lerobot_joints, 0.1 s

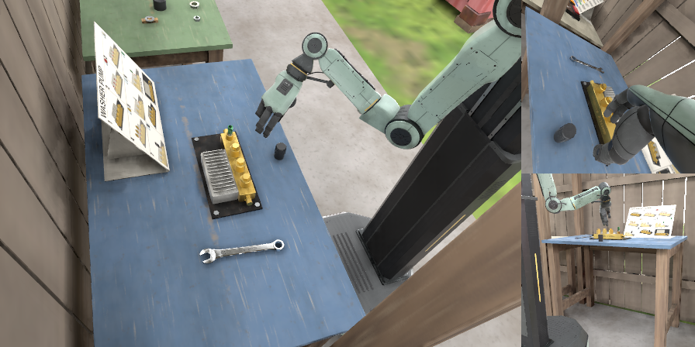R joints 52 5 108 41 -100 -82, 445 -253 982, 16 -11 -98, 78 62 5, 59, tips 20 17 149, 31 96 150, 8 93 150, -13 48 79. Torso joints 793. Base. Camera 806 488 1817, -26 -54 -80, -95 30 11
{"j1.pos": 52.5, "j2.pos": 4.9, "j3.pos": 108.2, "j4.pos": 40.9, "j5.pos": -99.6, "j6.pos": -82.1, "grip.pos": 51, "thumb_x.pos": 19.9, "thumb_y.pos": 16.7, "thumb_z.pos": 148.8, "index_x.pos": 30.5, "index_y.pos": 95.8, "index_z.pos": 149.9, "middle_x.pos": 7.7, "middle_y.pos": 92.8, "middle_z.pos": 149.8, "ring_x.pos": -13.4, "ring_y.pos": 48.4, "ring_z.pos": 79.5, "t1.pos": 792.5, "forward.pos": 0.0, "left.pos": 0.0, "turn_left.pos": 0.0}

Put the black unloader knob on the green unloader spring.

{"j1.pos": 52.9, "j2.pos": 6.5, "j3.pos": 106.1, "j4.pos": 39.9, "j5.pos": -106.7, "j6.pos": -79.2, "grip.pos": 46, "thumb_x.pos": 19.9, "thumb_y.pos": 18.7, "thumb_z.pos": 148.8, "index_x.pos": 30.5, "index_y.pos": 90.8, "index_z.pos": 149.9, "middle_x.pos": 7.7, "middle_y.pos": 89.6, "middle_z.pos": 149.8, "ring_x.pos": -13.4, "ring_y.pos": 48.3, "ring_z.pos": 79.6, "t1.pos": 792.5, "forward.pos": 0.0, "left.pos": 0.0, "turn_left.pos": 0.0}
